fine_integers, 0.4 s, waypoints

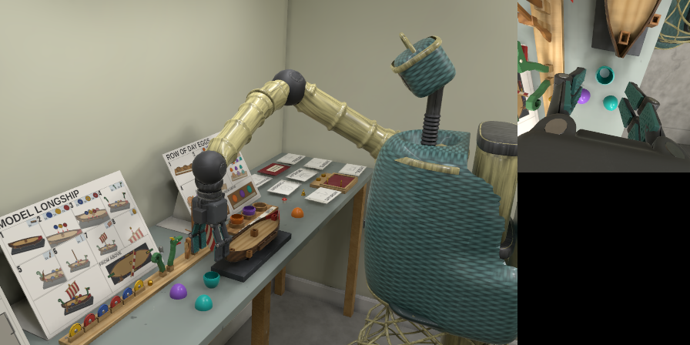R 544 374 115, 0 0 -100, -98 21 0, 68. Base. Camera -34 1442 756, 36 -87 -33, -92 -39 2
54374,37360,11501,19720,-24413,-41,6762,0,0,0

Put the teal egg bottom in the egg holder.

54322,37523,7211,19769,-24440,-75,6761,10,1,-1
